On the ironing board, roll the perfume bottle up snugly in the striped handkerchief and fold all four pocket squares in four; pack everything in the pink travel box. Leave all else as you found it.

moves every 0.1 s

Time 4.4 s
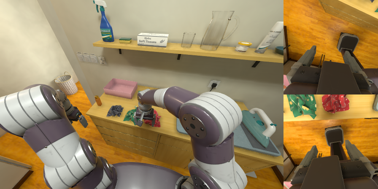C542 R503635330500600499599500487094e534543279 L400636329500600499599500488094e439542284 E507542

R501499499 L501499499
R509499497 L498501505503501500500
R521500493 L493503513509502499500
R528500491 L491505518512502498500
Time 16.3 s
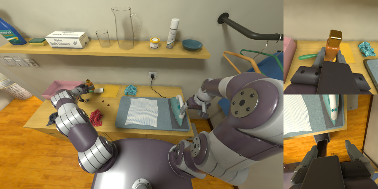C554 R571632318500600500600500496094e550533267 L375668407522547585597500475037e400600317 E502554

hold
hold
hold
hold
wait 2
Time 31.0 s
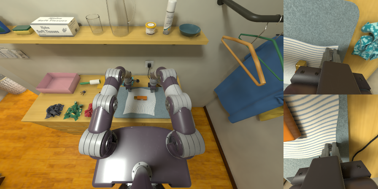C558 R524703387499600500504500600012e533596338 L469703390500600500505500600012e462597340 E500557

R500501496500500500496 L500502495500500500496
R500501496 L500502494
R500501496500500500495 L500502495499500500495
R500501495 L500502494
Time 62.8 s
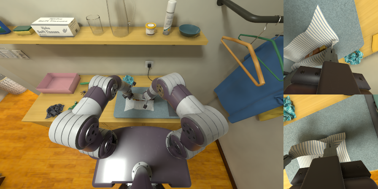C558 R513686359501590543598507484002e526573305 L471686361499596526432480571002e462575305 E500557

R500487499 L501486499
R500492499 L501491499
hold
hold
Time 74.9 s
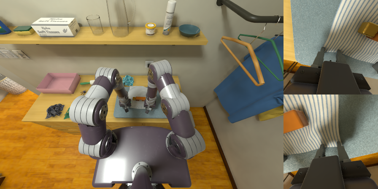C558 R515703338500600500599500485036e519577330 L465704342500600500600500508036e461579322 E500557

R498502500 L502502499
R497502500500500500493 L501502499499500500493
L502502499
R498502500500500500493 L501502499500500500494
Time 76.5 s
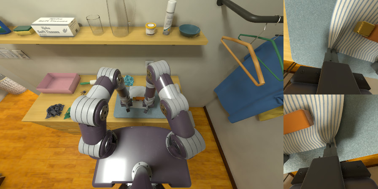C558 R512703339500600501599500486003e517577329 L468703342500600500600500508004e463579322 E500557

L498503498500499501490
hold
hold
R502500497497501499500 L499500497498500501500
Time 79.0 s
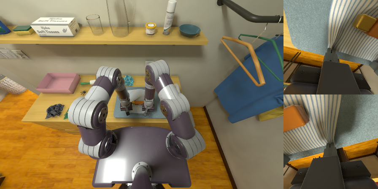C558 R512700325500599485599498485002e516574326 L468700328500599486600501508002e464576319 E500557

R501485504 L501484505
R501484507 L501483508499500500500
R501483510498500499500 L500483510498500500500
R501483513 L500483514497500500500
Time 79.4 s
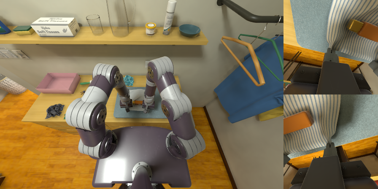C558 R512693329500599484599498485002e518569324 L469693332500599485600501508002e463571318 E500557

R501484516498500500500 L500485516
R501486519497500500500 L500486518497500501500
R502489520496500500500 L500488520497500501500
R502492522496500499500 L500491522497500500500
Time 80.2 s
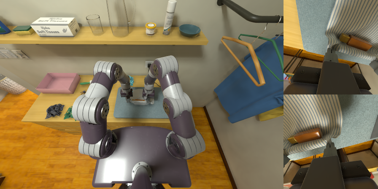C558 R512686347500597475599497486002e524571328 L469686349500597475600502508002e462574324 E500557

R501503518497500500500 L499502519497500501500
R501504515498500500500 L500503516498500501500
R501504512498500499500 L500504513499500500500
R501505510 L499505510499500500500
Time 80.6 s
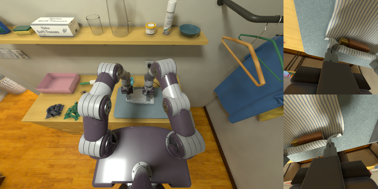C558 R512688354500596471599496486002e525577331 L469688357500596471600502507002e462580328 E500557

R501506509499501500500 L499506509
R501507507499501500500 L499507506499500501500
R501507504499500500500 L500507505499500501500
R501504501
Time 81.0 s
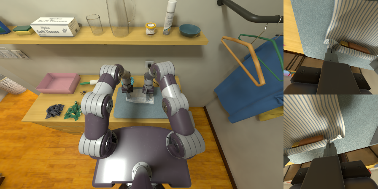C558 R512691358499595469599496486002e525582333 L469690360499595469600503507002e462585331 E500557

hold
R501500498 L499500498
R501500498
hold
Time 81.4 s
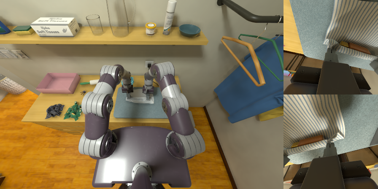C558 R512691358499595469599496486002e525583334 L469691360500595469600503507002e462585332 E500557

hold
hold
R500503499 L499503500
R499506500 L499506500
R500506501501500499500 L499506501
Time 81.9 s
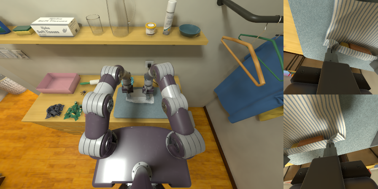C558 R511693359499595469599496486002e525584334 L469693361499595469600503507002e462587332 E500557

R501504501501500499538 L499504501501499500538
R502502500 L498502500
R505500499 L495500500
R506500499 L494500500
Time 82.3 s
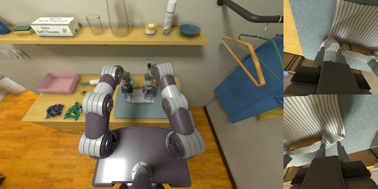C558 R513693359500595469599495486040e525585335 L467693362500595469600503508040e461588333 E500557

R507500500 L494499500
R507497500503500500500 L495496500502500500500
R506493500505500500500 L497493500505500500500
R505486500506500500500 L498487500507500500500
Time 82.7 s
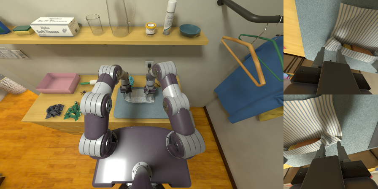C558 R516692359500596474599496486040e527582333 L465692362500596474600502508040e460585331 E500557

R505481500507500499500 L498481500507500500500
R505477500507500499500e501487496 L498477500506500500500e499475492
R504477500506500500500e504478490 L499476500505500501500
R503484500 L500484500503500501500
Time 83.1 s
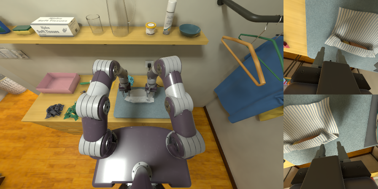C558 R517683360500599483599497485040e528572330 L465682363500598482600502508040e459575328 E500557

hold
L500500499
hold
hold
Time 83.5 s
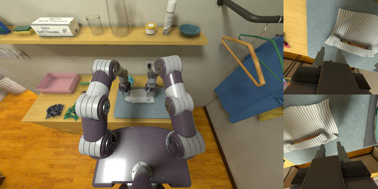C558 R518683360500598483599497485040e529571329 L465682363499598482600502508040e459574327 E500557

hold
R500498498
hold
hold
hold
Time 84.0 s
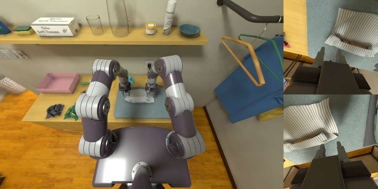C558 R517682360500598483599497485040e529571329 L465682363499598482600502508040e459574327 E500557

R507496498501499500500 L515501495502501499520
R513493497503498500500 L529503491504502499500
R516492497503497500500 L534503490504502500500
R517491497503497500500 L533503491504502500500
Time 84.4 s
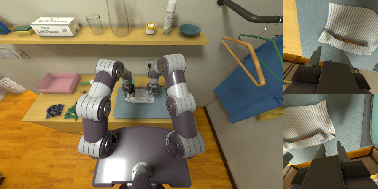C558 R522680360501599486599498488040e531567327 L474684360499599486600501506060e465573325 E500557

R516492498503498500500 L529504492504502499500
R515492498503498500500 L526504493504502499500
R515492498503498500500 L522504494504502499500
R515491497503497500500 L519504494504502499500
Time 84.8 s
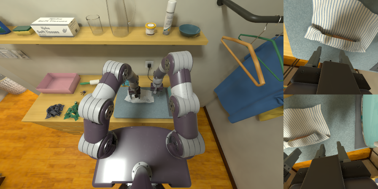C558 R528677359500600490600499491040e535563325 L485686357500600492600501503060e472573323 E500557

R515491497503497500500 L516504495504502499500
R515492497502498500500 L514505496504502500500
R515492498502498500500 L509505497504502500500
R514491498503498500500 L505505498504502499500
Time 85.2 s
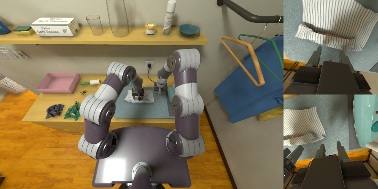C558 R535674359500600494600500495040e539559323 L491688356499600498600501500060e476573321 E500557

R514491498503498500500 L502505499
R514492497503497500500 L500506499
R515492498503497500500 L499506499501500500500
R514492498502498500500 L500506500
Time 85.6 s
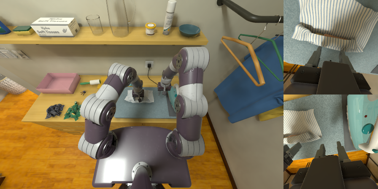C558 R541670358500600499600500499040e544555320 L492691356500600500600500499060e477575321 E500557

R509495498 L500503499
hold
L499499499
hold
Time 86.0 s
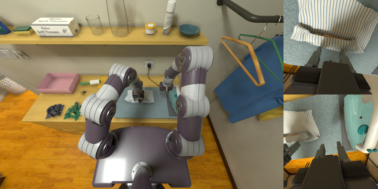C558 R544669358500600500600500499040e545554319 L492692356500600501600500499060e477576322 E500557

hold
hold
hold
R499499499501500500500
hold
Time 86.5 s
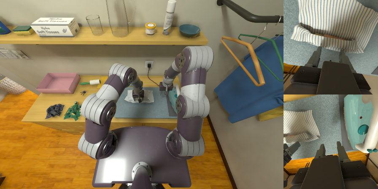C558 R543669358500600500600500499040e545554319 L492692356500600501600500499060e477576322 E500557

hold
hold
hold
hold
L499500499
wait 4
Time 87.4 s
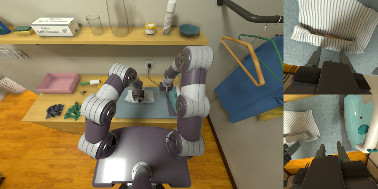C558 R543669358500600500600500499040e545554319 L492692356500600501600500499060e477576322 E500557

L500501499
L500502499
L499503499
L499503499
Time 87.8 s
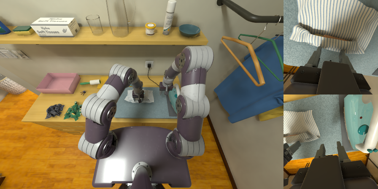C558 R543669358500600500600500499040e545554319 L492694356500600500600500499060e477577322 E500557

L499503499
L500502499
L500502499500500500500
L500502499
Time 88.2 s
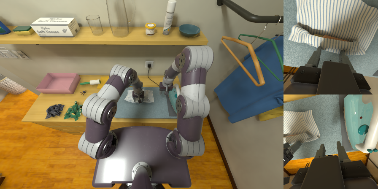C558 R543669358500600500600500499040e545554319 L492695356500600500600500499060e477578323 E500557

L499503500
L499499499
hold
hold
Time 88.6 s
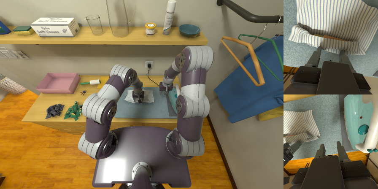C558 R543669358500600500600500499040e545554319 L492695356500600500600500499060e477578323 E500557

hold
hold
hold
L500499501499500500500
L499499502
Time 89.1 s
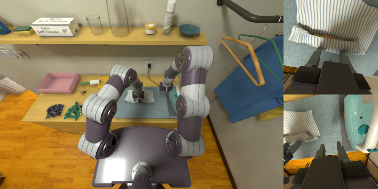C558 R543669358500600500600500499040e545554319 L492695357500600500600500499060e477578323 E500557

L499499504
L499499506
L500499508
L500499509
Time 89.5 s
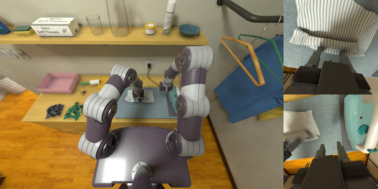C558 R543669358500600500600500499040e545554319 L492695359500600499600500499060e477579324 E500557

L499500510
L499499511
L499499511
L500499511
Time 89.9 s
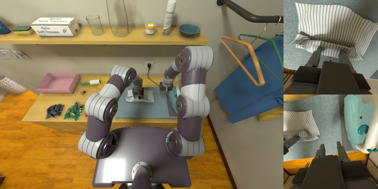C558 R543669358500600500600500499040e545554319 L492695364500600499600500499060e476581326 E500557

L500499511
L500500510
L499501510
L499502509
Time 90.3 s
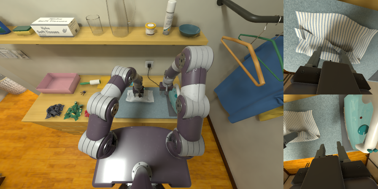C558 R543669358500600500600500499040e545554319 L492695369500600499600500499060e476584328 E500557

L500504510
L500506509
L499508507
L499509504
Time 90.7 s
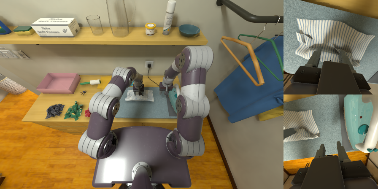C558 R543669359500600500600500499040e545554320 L492695374499600499600501499060e476587331 E500557

L499507501
L499503498
L499497495
L499490494
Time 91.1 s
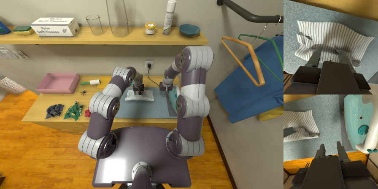C558 R543669358500600500600500499040e545554319 L492695374499600499600501499060e475587330 E500557

L500481494
L500478494
L500485496
hold
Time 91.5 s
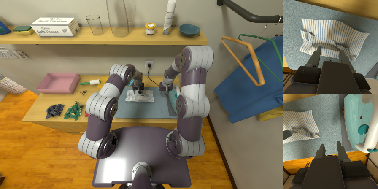C558 R543669358500600500600500499040e545554319 L492688372500600500600500499060e475580327 E500557

hold
hold
L499505502500500500506
L499510506
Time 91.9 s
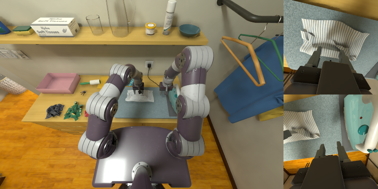C558 R543669358500600500600500499040e545554319 L492689373500600499600500499066e475581328 E500557

L499512507
L500512506
L500511505501501500500
L500511503
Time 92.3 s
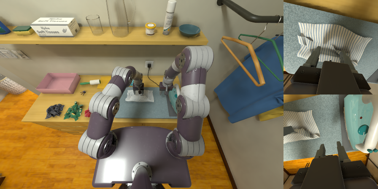C558 R543669358500600500600500499040e545554318 L492694376500600499600500499066e475587330 E500557

L499513500
L499514499
L499513497
L500509497
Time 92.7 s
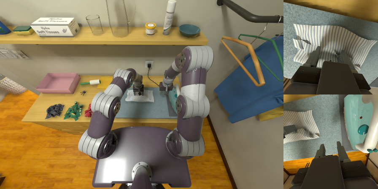C558 R543669358500600500600500499040e545554318 L492700376500600499600500498066e476592331 E500557

L500505496
L500501495
L500499493
L499499491
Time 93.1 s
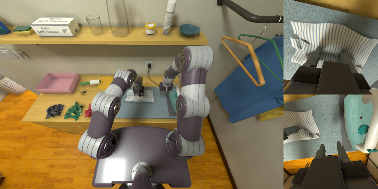C558 R543669358500600500600500499040e545554318 L492702374500600500600500499066e476592331 E500557

L499500489
L499499489
L500499490
L500500490
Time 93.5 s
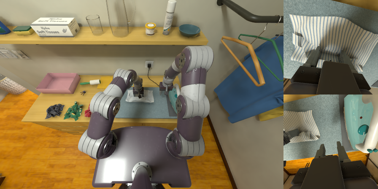C558 R543669358500600500600500499040e545554319 L492702370500600500600500498066e476590330 E500557

L499500492
L499499495
L499498499
L500497502
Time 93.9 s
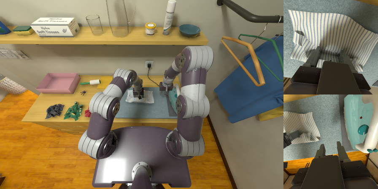C558 R543669358500600500600500499040e545554319 L492702369500600500600500498066e476589329 E500557

L500494503
L499490501
L499485500
L500481499
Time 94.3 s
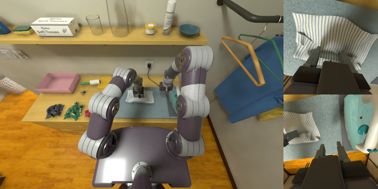C558 R543669358500600500600500499040e545554318 L492698370500600500600500498066e476586328 E500557

L500476499
L500475499
L499483500
hold
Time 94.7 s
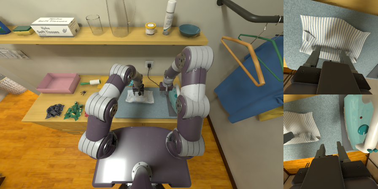C558 R543669358500600500600500499040e545554319 L492689370500600500600500498066e475580326 E500557

hold
hold
L499499485500500500490
L499499472
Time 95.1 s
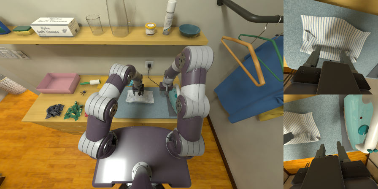C558 R543669358500600500600500499040e545554318 L491689368500600500600500498066e475579325 E500557

L499499468
L499500471500499500500
L499501475
L499501480
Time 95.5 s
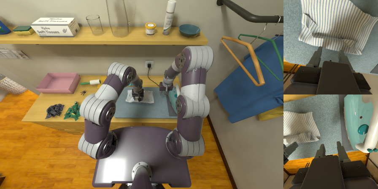C558 R543669358500600500600500499040e545554319 L491690356500600500600500499056e476574321 E500557

L499501485
L499502489
L500507493
L500513495
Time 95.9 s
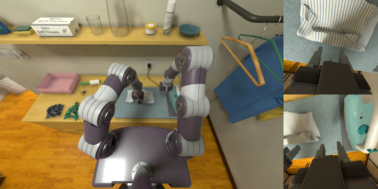C558 R543669358500600500600500499040e545554319 L491691351500600500600500499056e477573320 E500557

L499516497
L499515498
L499508500
L500502502
